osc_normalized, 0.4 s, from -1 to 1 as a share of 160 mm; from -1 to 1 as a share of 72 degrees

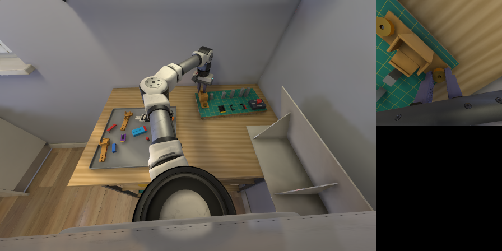R 882 -126 44, 1 0 -100, 47 88 0, 23. Base. Head -3 54. Camera 242 -4 568, 58 -3 -81, -6 -100 0

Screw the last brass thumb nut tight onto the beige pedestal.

[0.000, 0.000, 0.000, -0.001, 0.000, 0.004, 0.40, 0.000, 0.000, 0.000, 0.000, 0.000]
